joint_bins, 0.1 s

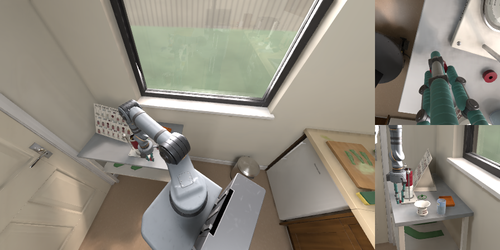R joints 32 -29 74 108 4 -2 -95, 505 -98 51, -1 0 -100, 100 -2 -1, 28. Torso joints 938. Base. Camera -13 105 990, 40 -53 -75, -80 -60 0

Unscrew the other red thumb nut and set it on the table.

120 139 134 126 128 123 127 37 129 128 128 128
